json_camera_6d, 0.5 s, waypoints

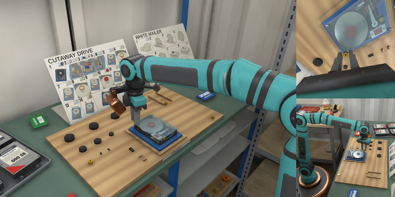R -51 83 985, -1 86 51, 45 46 -77, 21. Base. Camera 647, 1 -86 -51
{"arm": {"position": [-0.051, 0.083, 0.985], "rotation": [0.895, -0.216, 0.391, 0.446, 0.459, -0.768], "gripper": 0.021}, "base": [0.000, 0.000, 0.000]}

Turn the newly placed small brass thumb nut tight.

{"arm": {"position": [-0.051, 0.083, 0.985], "rotation": [-0.068, -0.504, 0.861, 0.998, -0.023, 0.066], "gripper": 0.021}, "base": [0.000, 0.000, 0.000]}
